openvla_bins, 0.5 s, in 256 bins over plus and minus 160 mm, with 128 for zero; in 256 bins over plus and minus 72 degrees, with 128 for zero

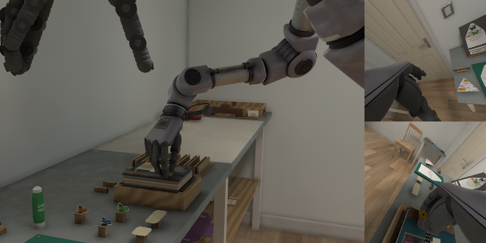R -38 126 1045, 0 98 19, -50 16 -85, 16, tips 14 28 124, 22 60 125, 5 58 125, -11 40 63, -27 38 57. L -95 -60 395, -1 98 19, 98 -2 21, 96, tips 15 12 123, 26 -105 124, 5 -106 125, -16 -106 122, -40 -102 103. Base. Camera 407, 1 -98 -18

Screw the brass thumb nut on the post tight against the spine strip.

127 128 130 127 229 147 5 128 128 128 128 127 128 128 128 128 128 128 125 128 128 126 128 128 128 128 128 128 255 128 128 128 128 128 128 128 128 128 128 128 128 128 128 128 128 128 128
